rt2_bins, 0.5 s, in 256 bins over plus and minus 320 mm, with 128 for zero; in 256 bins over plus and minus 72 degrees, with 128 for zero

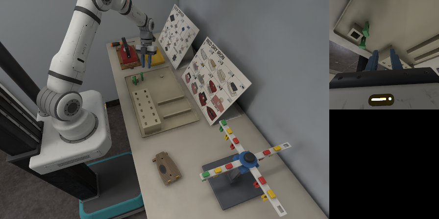R 445 348 144, -20 -33 -92, 81 -58 3, 28. Base. Camera 305 -519 811, 16 60 -78, 95 -31 -4

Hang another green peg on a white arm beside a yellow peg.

0 121 146 116 127 132 134 190 128 128 128
